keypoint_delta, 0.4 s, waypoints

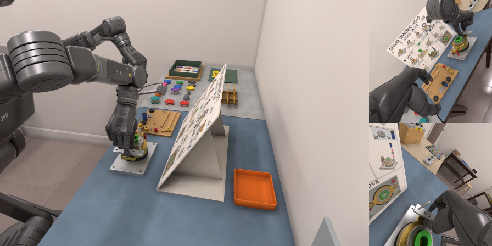R -153 460 625, 0 100 -3, -13 -3 -99, 8, tips 15 30 124, 15 61 126, 7 45 62, -10 43 56, -22 42 51. L -192 371 976, 0 100 0, -82 0 57, 61, tips 15 -9 124, 24 -85 126, 6 -85 125, -10 -40 66, -21 -40 59. Base. Camera 533, 2 50 87, 100 -3 0

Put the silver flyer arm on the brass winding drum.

R501501500498500496499500504t500499500i500501500m500500500r500500500l501499500 L500500500t500500500i500500500m500500500r500500499l499500499
